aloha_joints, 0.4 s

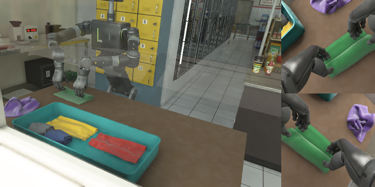R joints 75 18 -89 74 76 -71 53, 494 -18 864, -51 9 -86, 86 14 -49, 34, tips 15 22 124, 21 71 126, 4 71 125, -12 72 122, -28 73 109. L joints 67 32 -76 80 71 -77 42, 497 132 864, -50 -8 -86, -86 13 49, 34, tips 15 -23 124, 21 -71 125, 4 -71 125, -13 -72 122, -28 -73 109. Torso joints 333. Base. Camera 1587 1092 1463, -83 -40 -38, -46 88 9
[1.168, 0.560, -1.320, 1.403, 1.233, -1.341, 0.737, 0.35, 0.015, -0.023, 0.124, 0.021, -0.071, 0.125, 0.004, -0.071, 0.125, -0.013, -0.072, 0.122, -0.028, -0.073, 0.109, 1.307, 0.311, -1.546, 1.288, 1.318, -1.244, 0.923, 0.35, 0.015, 0.022, 0.124, 0.021, 0.071, 0.126, 0.004, 0.071, 0.125, -0.012, 0.072, 0.122, -0.028, 0.073, 0.109, 0.333, 0.000, 0.000, 0.000]

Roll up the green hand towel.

[1.123, 0.716, -1.331, 1.777, 0.935, -1.234, 0.978, 0.35, 0.015, -0.023, 0.124, 0.021, -0.071, 0.125, 0.004, -0.072, 0.125, -0.013, -0.072, 0.122, -0.028, -0.074, 0.109, 1.328, 0.439, -1.609, 1.672, 0.966, -1.184, 1.253, 0.35, 0.015, 0.022, 0.124, 0.021, 0.072, 0.125, 0.004, 0.071, 0.125, -0.012, 0.072, 0.122, -0.028, 0.073, 0.109, 0.334, 0.000, 0.000, 0.000]
